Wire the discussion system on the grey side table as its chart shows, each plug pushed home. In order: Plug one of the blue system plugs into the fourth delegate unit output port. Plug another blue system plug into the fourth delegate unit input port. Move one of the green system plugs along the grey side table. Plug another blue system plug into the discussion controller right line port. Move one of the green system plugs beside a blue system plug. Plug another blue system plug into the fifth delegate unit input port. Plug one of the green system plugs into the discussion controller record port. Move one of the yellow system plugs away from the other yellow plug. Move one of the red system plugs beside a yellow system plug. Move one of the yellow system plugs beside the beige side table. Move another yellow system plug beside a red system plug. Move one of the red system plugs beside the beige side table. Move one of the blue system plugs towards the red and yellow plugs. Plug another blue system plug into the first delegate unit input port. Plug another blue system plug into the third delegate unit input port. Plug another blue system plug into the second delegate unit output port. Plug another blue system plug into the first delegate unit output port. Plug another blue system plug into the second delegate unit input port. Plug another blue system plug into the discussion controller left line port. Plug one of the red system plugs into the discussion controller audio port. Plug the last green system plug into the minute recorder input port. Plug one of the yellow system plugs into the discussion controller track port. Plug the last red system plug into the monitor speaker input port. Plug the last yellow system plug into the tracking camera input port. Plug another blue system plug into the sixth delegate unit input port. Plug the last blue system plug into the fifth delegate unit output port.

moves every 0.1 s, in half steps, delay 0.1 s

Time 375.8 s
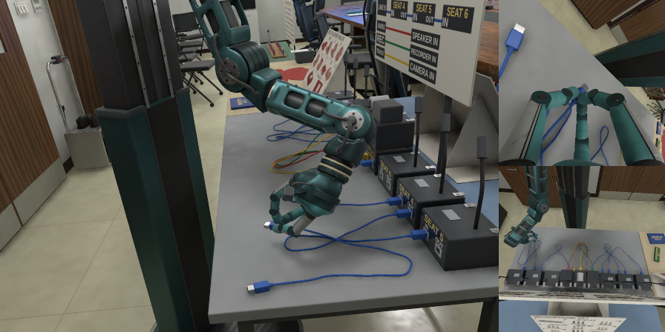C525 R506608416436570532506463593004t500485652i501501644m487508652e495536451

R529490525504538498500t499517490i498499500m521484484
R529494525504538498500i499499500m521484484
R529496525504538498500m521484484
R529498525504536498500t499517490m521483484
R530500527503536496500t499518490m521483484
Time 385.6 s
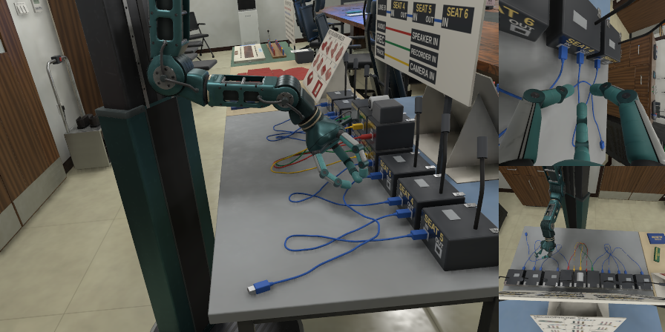C525 R549601441544566439457455422030t500477652i520512653m480512652e453540471

R470498455496538500500
R469496458497538499500
R466496457497538499500
R466496457497538499500
R464498458496538497500
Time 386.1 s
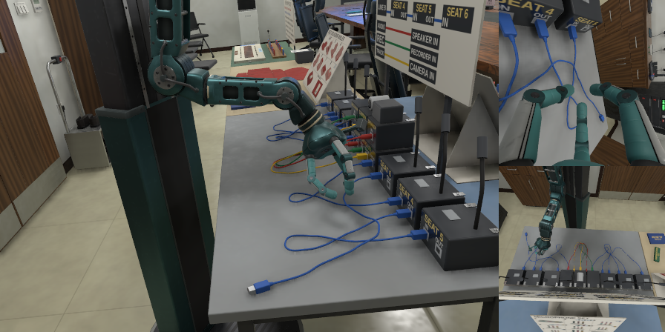C525 R539600428519564425433453443030t500477652i520512653m480512652e453540472

R465496459495538498500
R465496459495538498500
R465496459496536497500
R465496459496536497500
R465496459496538500500
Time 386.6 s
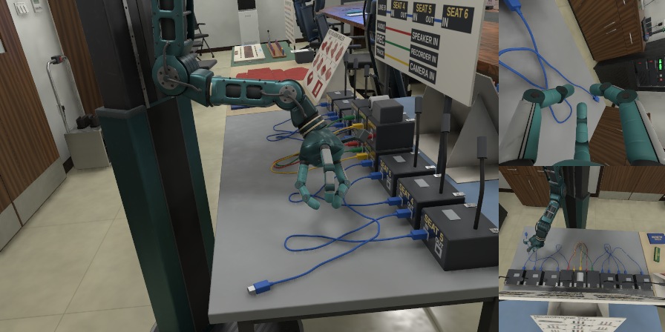C525 R529599416493561421416454471030t500477652i520512653m480512652e455540472

R466498461496538500500
R466496461495536498500
R464496462493538499500
R467496463493538499500
R465496464495536498500
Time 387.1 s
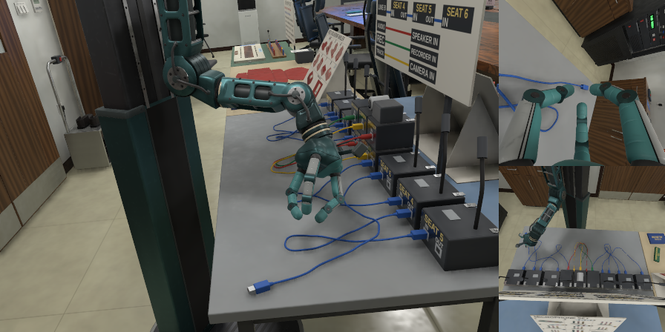C525 R518598406466558426411454505030t500477652i520512653m480512652e462541472

R464496462495536498500
R468498465495536498500
R472496467495532498500
R474496473495526498500
R478498480495522498500
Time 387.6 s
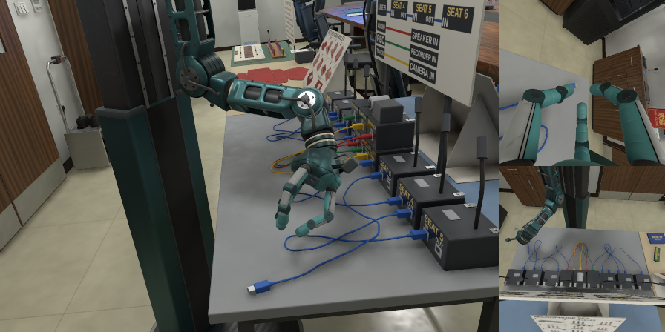C525 R509597396444555438417457536030t500477652i520512653m480512652e470542469

R486498487497514499500
R495498494500506500500
hold
hold
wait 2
R500504500
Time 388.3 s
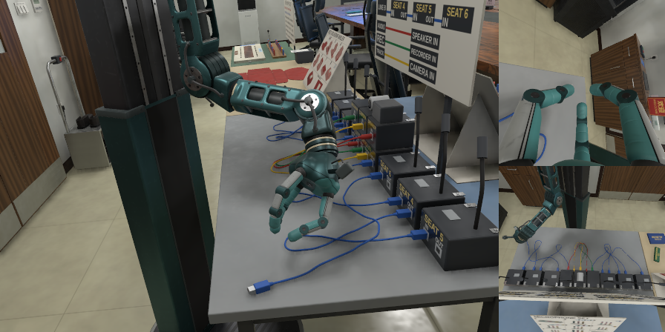C525 R506597394439555443421458544030t500477652i520512653m480512652e472542468

R500518500e500518500
R500534500e500536500
R500546500e500544500
R500550500e502542499
R500548500e502540499
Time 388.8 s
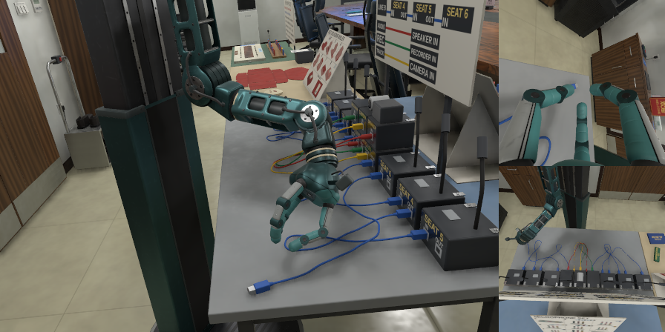C525 R506604394439555443421458544030t500477652i520512653m480512652e472548468

R502538499e500540500
R500524500e496538502
hold
hold
hold
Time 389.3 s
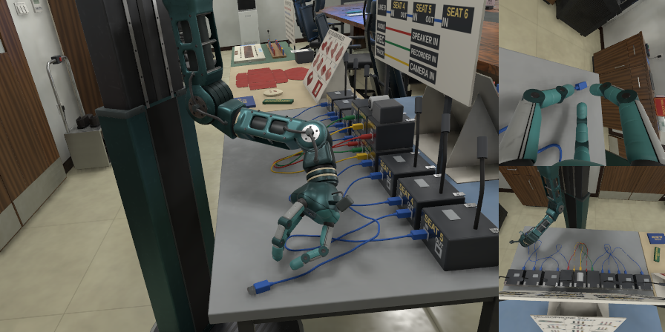C525 R506613394439555442420458544030t500477652i520512653m480512652e472557468

hold
hold
R495500496501506497500
R489500492502510495500
R485500488504514491500
